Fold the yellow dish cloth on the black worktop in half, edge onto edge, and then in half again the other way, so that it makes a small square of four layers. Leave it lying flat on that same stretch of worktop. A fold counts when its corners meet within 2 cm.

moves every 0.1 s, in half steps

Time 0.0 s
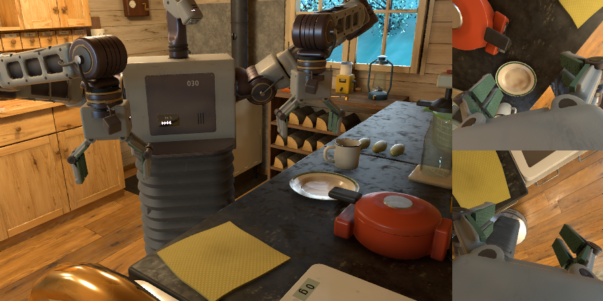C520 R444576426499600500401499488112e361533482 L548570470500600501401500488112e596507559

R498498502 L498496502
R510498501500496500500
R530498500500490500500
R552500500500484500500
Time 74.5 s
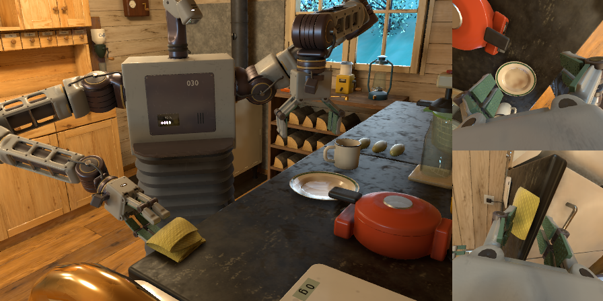C520 R457615446575532443474595520052e322574516 L548570470500600501401500488112e596507558

R498502502494500494500
R498500504494500494500
R498500504494502494500
R498502504494500494500
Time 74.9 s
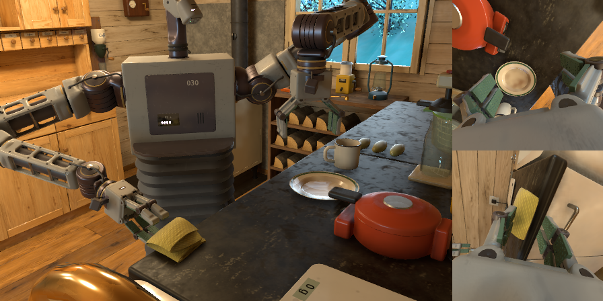C520 R456616446576526441479596516052e322578519 L548570470500600501401500488112e596507558

R500500504494500494500
R498500504494500494500
R498500502496500496500
hold
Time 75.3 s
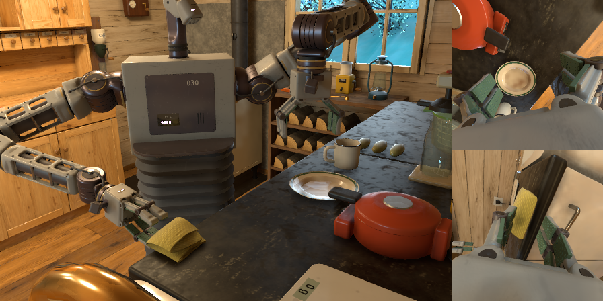C520 R456617446578521440483598513052e322583522 L548570470500600501401500488112e596507558

hold
hold
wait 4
R504500500500500498491e506516500
R508502497500500498483e508522497
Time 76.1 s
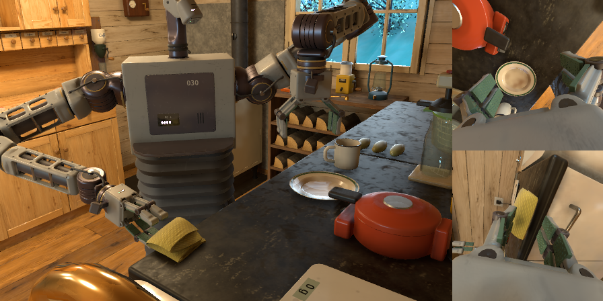C520 R456617446578521440484598513051e322585522 L548570470500600501401500488112e596507558

R508502495e511518493
R509498493500500500491e511514491
R510498495e511514491
R508500497498500500496e511512491
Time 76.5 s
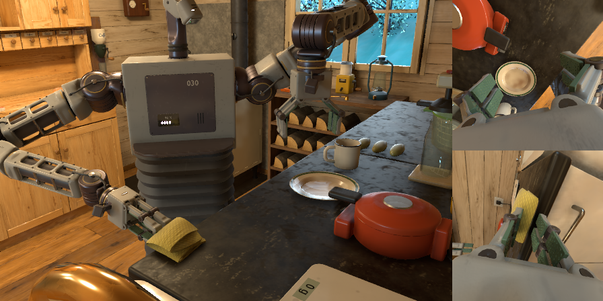C520 R459618444578521441484598513029e324588521 L548570470500600501401500488112e596507558

R506498496e509510493
R506496496e508512495
Re506508496
hold
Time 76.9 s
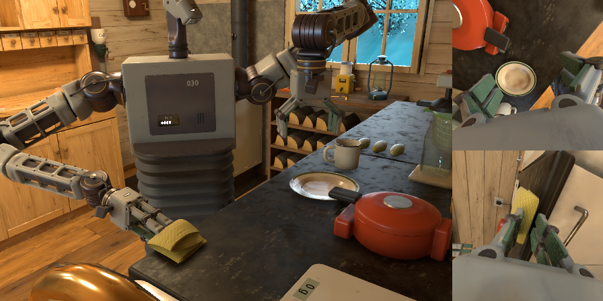C520 R460618443578520440484598512025e325590520 L548570470500600501401500488112e596507558

hold
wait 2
R502498502496500496500
R502498500493500491500
R502498502493500489500
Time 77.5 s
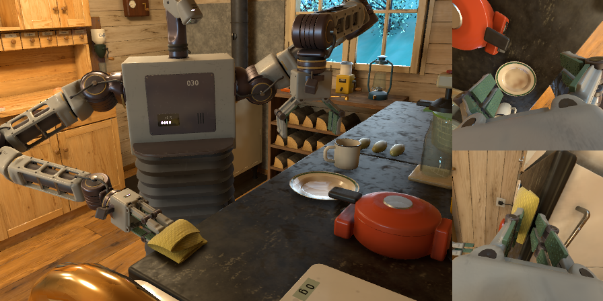C520 R460618443578516440487599510025e326594522 L548570470500600501401500488112e596507558

R502498502493500489500
R500498500491500489496
R500498500491500487500
R502498500491500487500
